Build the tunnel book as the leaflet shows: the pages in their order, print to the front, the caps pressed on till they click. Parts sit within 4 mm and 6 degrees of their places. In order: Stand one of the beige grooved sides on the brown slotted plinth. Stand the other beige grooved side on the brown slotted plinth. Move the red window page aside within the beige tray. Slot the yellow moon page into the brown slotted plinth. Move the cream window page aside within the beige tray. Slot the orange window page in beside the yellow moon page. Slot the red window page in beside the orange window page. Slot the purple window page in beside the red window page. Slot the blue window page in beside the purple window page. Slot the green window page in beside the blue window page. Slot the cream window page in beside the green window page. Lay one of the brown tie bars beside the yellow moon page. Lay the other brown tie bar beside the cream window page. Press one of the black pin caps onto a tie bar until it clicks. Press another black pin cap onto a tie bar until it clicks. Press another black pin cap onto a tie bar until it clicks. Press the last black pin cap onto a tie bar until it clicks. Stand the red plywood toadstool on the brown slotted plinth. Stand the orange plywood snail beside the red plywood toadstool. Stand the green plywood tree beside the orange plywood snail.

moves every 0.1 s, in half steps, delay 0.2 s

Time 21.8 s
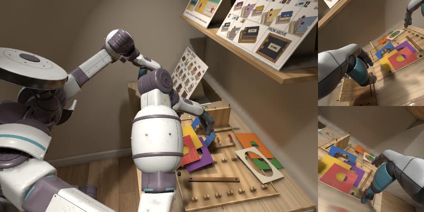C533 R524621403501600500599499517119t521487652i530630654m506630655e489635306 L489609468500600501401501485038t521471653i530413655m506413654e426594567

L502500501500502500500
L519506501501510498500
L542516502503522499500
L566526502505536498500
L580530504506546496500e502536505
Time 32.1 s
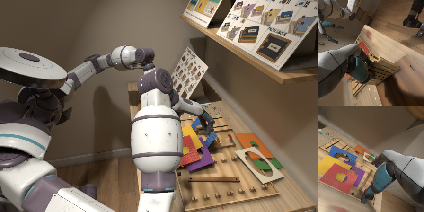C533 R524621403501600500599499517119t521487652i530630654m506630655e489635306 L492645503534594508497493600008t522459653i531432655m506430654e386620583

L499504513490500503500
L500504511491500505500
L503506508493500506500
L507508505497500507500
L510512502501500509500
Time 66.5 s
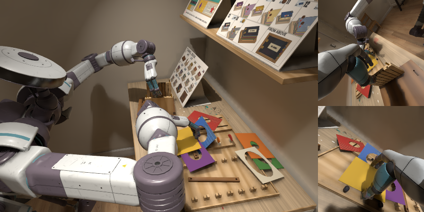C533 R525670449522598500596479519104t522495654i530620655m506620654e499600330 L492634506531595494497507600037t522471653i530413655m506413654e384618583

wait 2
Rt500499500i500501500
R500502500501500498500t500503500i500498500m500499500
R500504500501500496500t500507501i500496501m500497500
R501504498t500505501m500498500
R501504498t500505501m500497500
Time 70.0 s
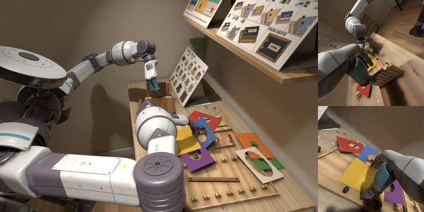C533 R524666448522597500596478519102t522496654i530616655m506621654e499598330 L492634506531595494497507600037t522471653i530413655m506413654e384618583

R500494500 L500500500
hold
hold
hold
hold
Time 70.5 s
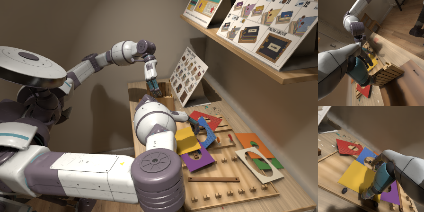C533 R524662448522598500596479519104t522496654i530620654m506621654e498596329 L492634506531595494497507600037t522471653i530413655m506413654e384618583

hold
Ri500497500m500497500
Ri500498501m500499501
Rt500504501i500496501m500498501
Rt500501500i500499500m500498500
Rt500498500i500502500m500501500
Rt500501500i499500500m500500499
Rt500506501i500496501m500498500
hold
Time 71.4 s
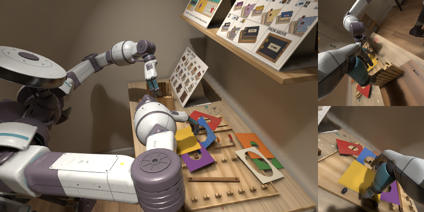C533 R524662448522598500596479519102t522496654i530618655m506619655e498596329 L492634506531595494497507600037t522471653i530413655m506413654e384618583

Ri500497500
hold
hold
Rt499494498i500504499m500501500
Rt500493499i500503500
Rt500498500i501500500m500499500
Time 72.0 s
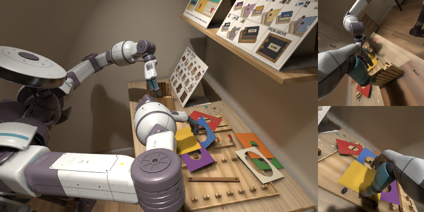C533 R524662448522598500596479519093t522502655i529614655m506616655e498596329 L492634506531595494497507600037t522471653i530413655m506413654e384618583

R502504501t500500499i500501500m500501500
R504512501t500501500m500499500
R506516502t500503500i500499500m500499500
R506510502t500505501i500496500m500498500
R502504501
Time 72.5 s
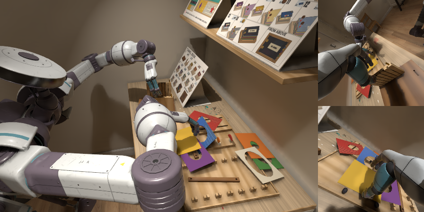C533 R524664449522598500596479519097t521499654i530616655m506616655e499598330 L492634506531595494497507600037t522471653i530413655m506413654e384618583

Rt500498499i500503500m500502500
Rm500502500
hold
hold
hold
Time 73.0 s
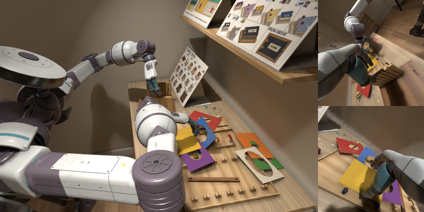C533 R524665449522598500596479519098t521499653i530617655m506617655e499598330 L492634506531595494497507600037t522471653i530413655m506413654e384618583

hold
R502504501
R503510499
R503512499
R502512501
R502510501
R502510501
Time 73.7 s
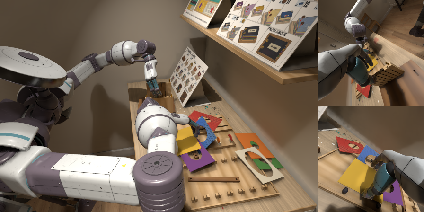C533 R525667449522598500596479519098t521499653i530617655m506617655e499600330 L492634506531595494497507600037t522471653i530413655m506413654e384618583

R503510499
R503512499e501504498
R503512499
R500500500
hold
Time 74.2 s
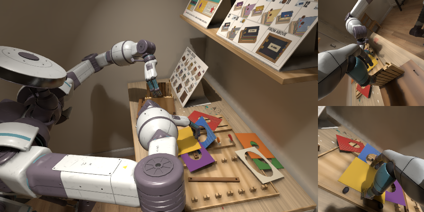C533 R526669449522598500596479519098t521499653i530617655m506617654e499601330 L492634506531595494497507600037t522471653i530413655m506413654e384619583

hold
hold
hold
hold
Rt500502501i500501500
Rt500505500i500498500m500496500
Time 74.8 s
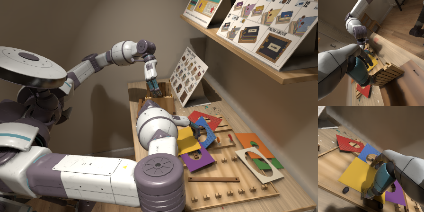C533 R526669449522598500596479519098t521499653i530617655m506617655e499601330 L492634506531595494497507600037t522471653i530413655m506413654e384619583

R500502500t500508500i500494500m500492500
R500504500t500511500i500491500m500495500
Rt500499500i500490500m500502500
Rt500503500i500502500m500499500
Rt500506501i500501500m500498500
Rt500509501i500499500m500497500
hold
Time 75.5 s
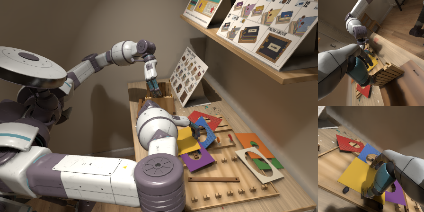C533 R525669449522598500596479519091t521503653i530612655m506616655e499601330 L492634506531595494497507600037t522471653i530413655m506413654e384619583

Ri500499500
R502504501
hold
hold
R502502501
hold
R502504501
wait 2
R500492500
R498480499
R496468500
R496460500e496474494
R498454499e495472496
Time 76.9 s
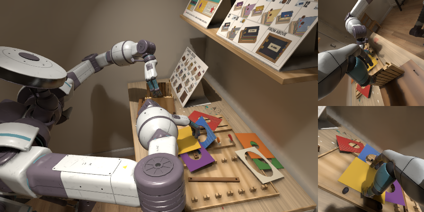C533 R525667449522598500596479519090t521504654i530612655m506616655e499600330 L493634506531595494497507600037t522471653i530413655m506413654e384619583

R501454498502498501500e493476491
R498468495505490498500e489488472
R497478492509482495500e485498455
R492492488510480495500e484510448
R494492489510478495500
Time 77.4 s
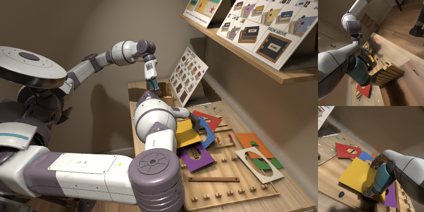C533 R524656448523597503594477523090t521504654i530613655m506616655e496595324 L492634506531595494497508600037t522471653i530413655m506413654e384619583

R494498489510478495500
R494496489512478496500
R494496489512478496500
R494494489513476494500
R494494489513476494500
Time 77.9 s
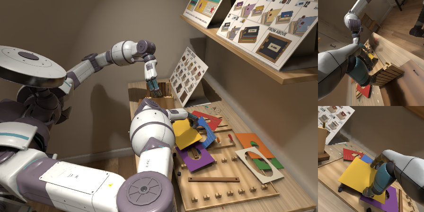C533 R523654446525595517587470539090t521504654i530613655m506616655e491599309 L492634506531595494497508600037t522471653i530413655m506413654e384618583

R494494489512478496500e473518444
R495494490512478496500e472514450
R495496490512478496500e470512450
R494494487512478496500e470516456
R494496487510478495500e472518457
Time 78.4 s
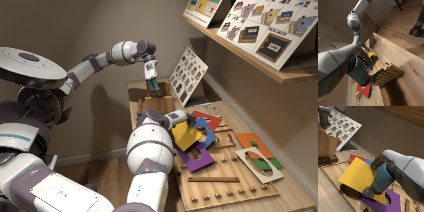C533 R521653444525591532575461553090t521504654i530613655m506616655e484604295 L492634506531595494497508600037t522471653i530413655m506413654e384618583

R494498489512476496500e471516459
R495494490513476494500
R496496488512478496500
R496496488512478496500
R497494490512478496500
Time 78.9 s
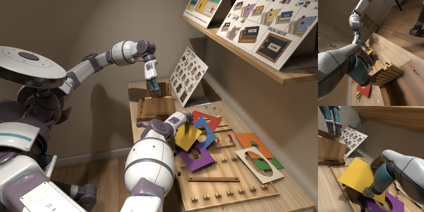C533 R519651441521586546560451563090t521504654i530613655m506616655e477607284 L492634506531595494497508600037t522471653i530413655m506413654e384618583

R497496490510478495500
R497496492510478495500
R497496490512478496500
R495494490512478496500
R495494490510478495500
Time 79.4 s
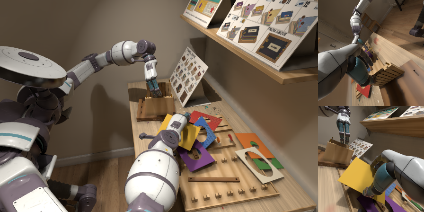C533 R518649439514580558544442569090t521504654i530613655m506616655e472607279 L492634506531595494497508600037t522471653i530413655m506413654e384618583

R497496490510478495500
R497496490510478495500 L501500498t500498500i500502500m500502500
R497496492510476495500 L502498479492500503500t500499500i500501500m500501500
R497496492510476497500 L502494456483498506500t500493499i500505499m500502499
R497496490510478497500 L506490429473498509500t500499500i500501500m500501500
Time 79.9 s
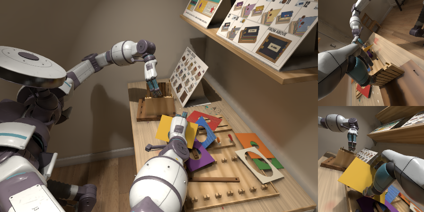C533 R516647437505573568525433570090t521504654i530613655m506616655e471598279 L492634505531595493497508600036t522470653i530414655m506414654e385619583

R497496490510478495500 L507486410465498512500
R497496490510478495500 L509486396462498515500t500493499i500505499m500503500e540522490
R497496492510478495500 L508486392458498514500t500501500i500501500m500501500e539524489
R497496492510476495500 L507488389455498515500t500499500i500501500m500501500e539530488
R497496492510476497500 L507490391457496515500t500494499i500504499m500503499
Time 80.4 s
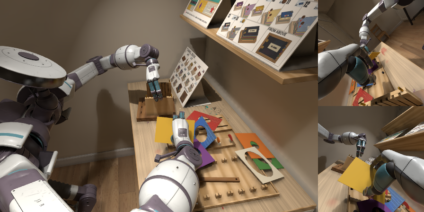C533 R515646434493566575508425566090t521504654i530613655m506616655e473596282 L494631482521592467493535593027t522465652i530418654m506417654e395624580

R498494493508478497500 L508488398460496514500t500501500i500499500m500500501
R498496495508482497500 L507490406463498511500t500502501i500498501
R499498497505490498500 L505492427469498507500e530536484
L503496449479498505500e516522491
L499498476488498502500t500501500m500500499
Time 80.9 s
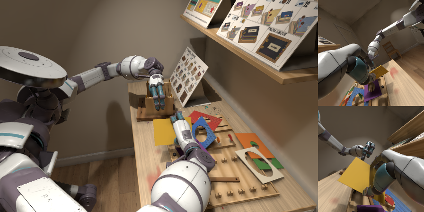C533 R513644433481560578492420560090t521504654i530613655m506616655e476596286 L495627453511577437484564575028t522466653i530417655m506417655e406634576

L498498493
hold
hold
hold
L498514495498502499500
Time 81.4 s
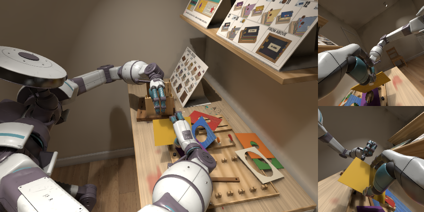C533 R513644433481560578492420560090t521504654i530613655m506616655e476596286 L496626448510572431483569570030t521467653i530417655m506417654e407635575

L498528488
L500532483497500501500
L501526481
L502522479
L501518481
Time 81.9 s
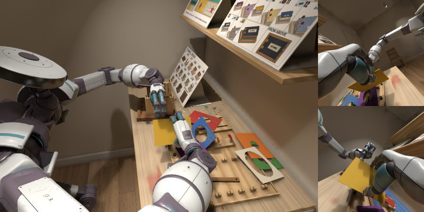C533 R514644433481560578492420560090t521504654i530613655m506616655e476596286 L495632445510571430483570569030t521467653i530417655m506417654e408639574

L500512489
hold
L500500500
Lt500499500i500503499m500501500
Lt500495500i500506499m500504500
Li500505500
Lt500496500i500503500m500504500
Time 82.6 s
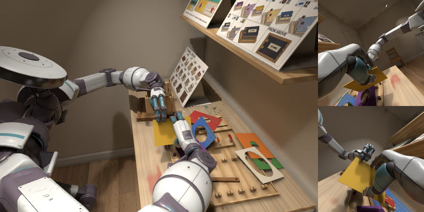C533 R513644433481560578492420560090t521504654i530613655m506616655e476596286 L496635442510571430483570569028t521467653i530418654m506417654e409641573

Lt500496500i500504500m500504500
Li500505500m500504500
Lt500496500m500504500
Lt500496500i500504500m500504500
Lt500496500i500505500m500504500
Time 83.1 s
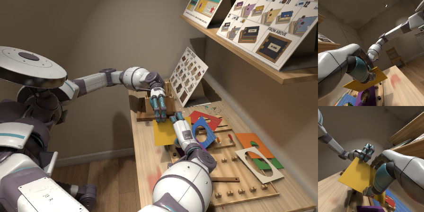C533 R513644433481560578492420560090t521504654i530613655m506616655e476596286 L496635442510571430483570569015t522460653i530426654m506424654e409641573

Lt500496500i500505500m500504500
Lt500496500i500505500m500504500
Lt499496500i500505500m500504500
Lt499496500i500504500m500504500
Lt500501500i500501500m500505500
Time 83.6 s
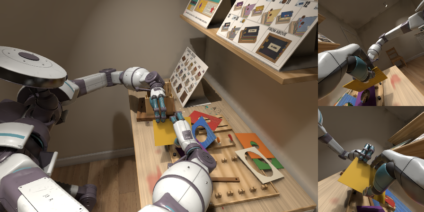C533 R513644433481560578492420560090t521504654i530613655m506616655e476596286 L496635442510571430483570569002t522454653i530432655m506430654e409641573

Lt500497499i500503499m500500499
Lt501491497i500506498m500500499
Lt501485495i500509496m500501498
Lm500503498
Lt501486496m500503499
Li499509497
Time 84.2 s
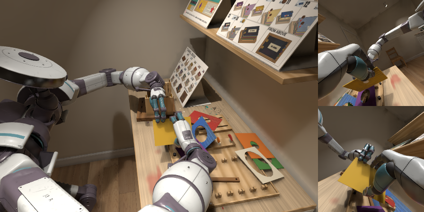C533 R513644432481560578492420559090t521504654i530612655m506617655e476596286 L496635442510571430483570569000t522452653i530435654m506433653e409641573

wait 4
Rt500503500i500501500m500497500
Rt500497500i500504500m500500499
Rt500493500i500507500m500502500
Rt500492500m500503500
Rt500495499
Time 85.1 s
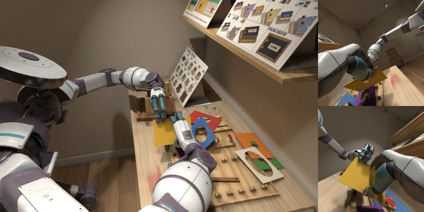C533 R513644432481560578492420559092t521503654i530614655m506616654e476596286 L496635442510571430483570569000t522452653i530434655m506433654e409641573

R501498498m500501500
R505486483
R503474465 L501498503
R479470460494510504500 L502486516503492503500
R448476469486522509500e431496430 L504472534508482507500e467448524
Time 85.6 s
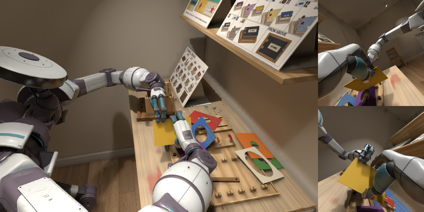C533 R514642430481560578492420560102t521497653i530619655m506619655e474595283 L496635443510571430483570569000t522452653i530434655m506433654e409641573

R412486483478534513500e418506420 L505452553512470509500
R395494495474544516500e415494428 L510440568515462512500
R410496505473546515500e436470455 L512434578518458516500
R437502512472546517500 L514434583519456516500
R469502518472546517500e493434512 L520430585519454516500
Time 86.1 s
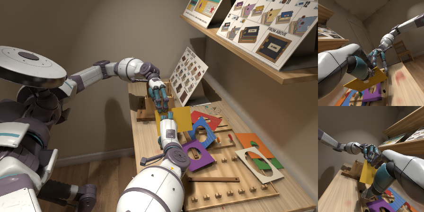C533 R496639424495571570520432571102t521497653i530619655m506619655e455592266 L498624456518578441460561568000t522452653i530434655m506433654e396622580

R489504522470548516500e518446531 L520432585519452516500
R501506524468548515500e541462544 L520430585521452517500
R509506525470548516500e558474560 L518430585521452517500
R513504527469548518500e573480576 L520442585522450515500
R512504529467548517500e584484593 L520460585521450517500
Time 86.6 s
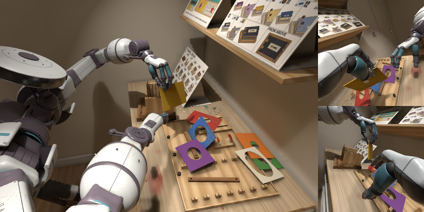C533 R491641429508588548561458567102t521497653i530619655m506619655e461580275 L503606480525590465425541551000t522452653i530434655m506433654e389607582

R512506530468548515500e588486610 L520488585521452517500m501504498
R513506533468548515500e585480622 L521514583523454518500
R513504533470546516500e574474628 L519534576522458515500
R512504530470544516500e558462630 L515548566518462514500
R509504525476536512500e538460610 L511546549515470510500
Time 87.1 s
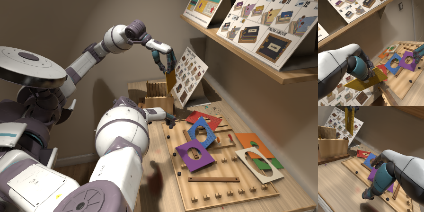C533 R494642434507598518591486540102t521497653i530619655m506619655e482575303 L508601504520598492404521518000t522452653i530434655m506433654e392601581

R507502520482526508500e523468582 L506536533512480507500
R505502510490514505500e511480549 L503520514
L502508501504498501500
R500500500498500499500
hold
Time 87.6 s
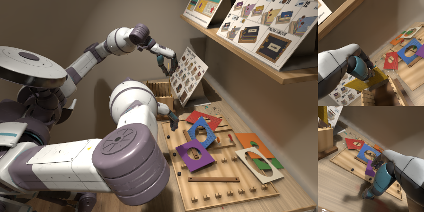C533 R496644438500600501599500517102t521497653i530619655m506619655e487569320 L510610515513599504401513499000t522452653i530434655m506433654e393601581

hold
L499502502
hold
hold
hold
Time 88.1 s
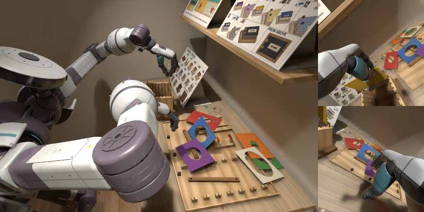C533 R496644438500600501598500517102t521497653i530619655m506619655e487569321 L510611515513599504401513499000t522452653i530434655m506433654e393601581

Ri500501500m500499500
Rt500498501i498503500m500486499
Rt500494500i495507499m501456483
Rt500492499i493508498m502441454
Rt500493498i494507498m502455445
Rt500495499m502480459
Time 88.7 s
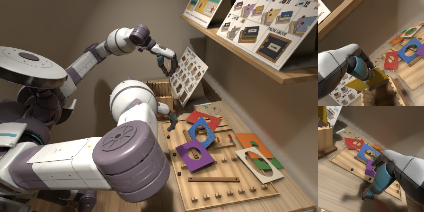C533 R496644438500600501598500517088t521491653i525626654m507574635e487569321 L510611515513599504401513500000t522452653i530434655m506433654e393601581

Lt502488496
Rm500499494
Rm500500498
hold
L500502500502498501500
L499506497504496501500
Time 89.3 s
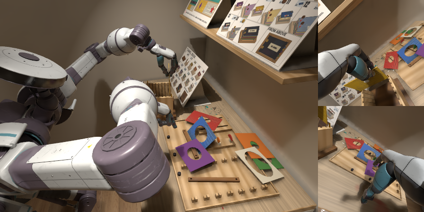C533 R496644438500600501598500517086t521486652i522630653m508554593e487569321 L510611515513599504401513500000t522452653i530434655m506433654e393601581

L497510497504496501500
L495510496504496500500
L497510497504496500500
L500508500
L500508500
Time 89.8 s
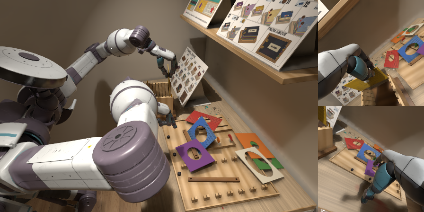C533 R496644438500600501598500517086t521486652i522630653m508554593e487569321 L509613514513599508401513497000t522452653i530434655m506433654e394601580

L500508500
L500508500
L500506500497500501500
L499504502496500500500
L499504508492500499500
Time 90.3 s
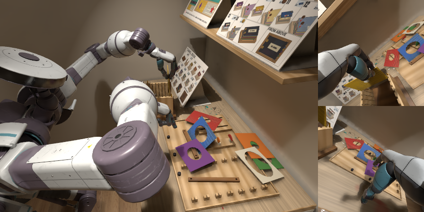C533 R496644438500600501598500517086t521486652i522630653m508554593e487569321 L509615514512599508401513496000t522452653i530434655m506433654e394602581

L499508508
L500510504
L500510500
hold
L500502500
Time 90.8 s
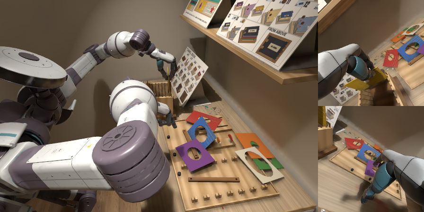C533 R496643438500600501598500517086t521486652i522630653m508554593e487569321 L509617515512599504401513496000t522452653i530434655m506433654e391604581

hold
hold
R523506492499506502500t501502501i500498501 L500516500
R549512480499514502500t501505502i500495502 L500534500498500499500
R574518471499522502500t500508501i500491502e501516486 L503550499
R592522463499528504500t500510501i500490501e501516486 L502558501
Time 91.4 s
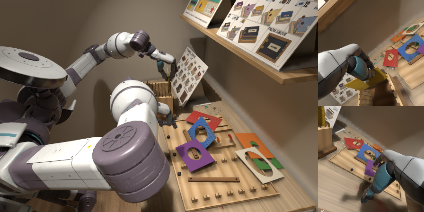C533 R499644437500600500599500514084t521487652i522629653m508554593e488570319 L509620515513599504401513496000t522452653i530434655m506433654e390605582

R605526458497530503500t499510500i499490500e504520491 L499566502
R609528457497532503500t500511500i500490500e508524497 L500568500
R612528456497534501500t500511500i500490500e509522504 L500558500
R612526456497532501500t500511499i500490499e510522506 L500548500
R610528455496532500500t500510496i500490493e514524514 L500536500
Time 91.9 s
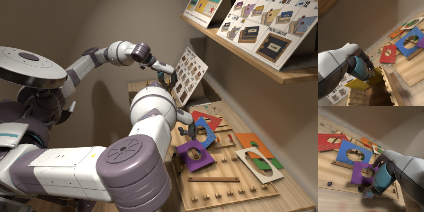C533 R526651427495600500599504487060t522503653i521612655m508554593e489576317 L510636515513599503401513496000t522452653i530435655m506433654e387610582

R610526455496534500500t501510489i501490488e514520519 L500526500
R612528456497534501500t502510483i502490484e516520526 L499514502
R612526456497532501500t502508484i503491487e517522528
R612528456496532500500t501507490i502491493e520528536
R612526456496534500500t500508496i501491497e521524545
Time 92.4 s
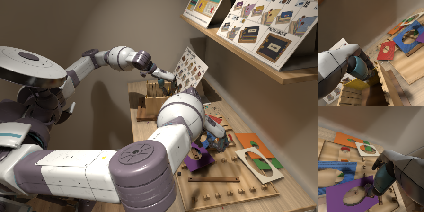C533 R556658414492600499590507457033t523521640i524594640m508554593e493582322 L510644515513599503401513496000t522452653i530435655m506433654e386611583

R611528458497532501500t500504499i500497500e523526552
R613526459496532499500t500506500i500497500
R612530456496532500500t500496502i500499500m500500499
R609526457496532500500t501500500i501495499m500500497
R602524461496530499500t500501500i500499500m500500499e521540588
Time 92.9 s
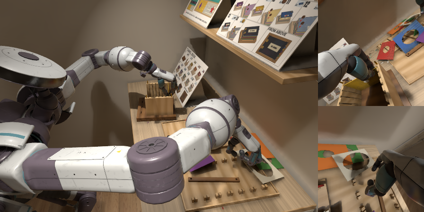C533 R586665402488599499572508431020t524530633i525585635m508554593e499592337 L510644515513599503401513495000t522452653i530435655m506433654e386611583

R590522467496526499500t500505499m500500501e515540594 Lt503488495m500505497
R572514475496520499500t500501499i500499500
R552512482497514497500t500502499i500497499m500500498 Lt502489497i500508497m500504498
R530506490497508497500t500502500i500501500m500500501 Lt501495499i500503499m500501500
Rm500500501 Lt500499500i500499500m500499500
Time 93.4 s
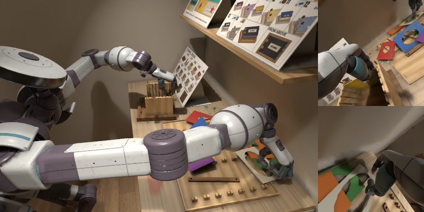C533 R610671393485599501553509416017t524531633i526583635m508554593e503603361 L510644515513599503401513496000t522452653i530435655m506433653e386611583

Lt500501500m500499500
Li500499500m500499500
R501500503501500498500 Lt500501500i500499500m500499500
Lt500502500i500497500m500497500
R500500500 Lt500506500i500493500m500494500
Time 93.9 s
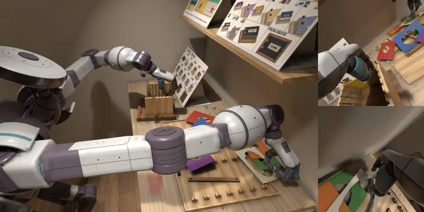C533 R613671392486599500551508415016t524533633i526584635m508554593e503604363 L510644515513599503401513496001t522454653i530433655m506432654e386611583

Lt500509500i500489500m500491501
Lt500508500i500490500m500491501
hold
hold
hold
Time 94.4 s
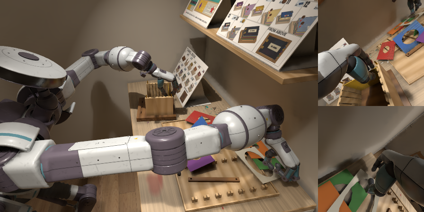C533 R613671392486599501551508415016t524533633i526584635m508554593e503604363 L510644515513599503401513496021t521463653i530422655m506421655e386611583

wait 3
R500502500
R498506499
R498510499498502499500
R498512499
R498514499
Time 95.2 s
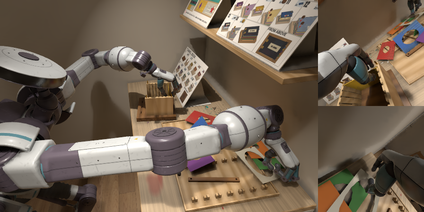C533 R612672392487599500551507414016t524533633i526584635m508554593e503605362 L510644515513599503401513496023t522464653i530420655m506420655e386611583

R497512497
R496512499
R497510501
R499512502
R500510500
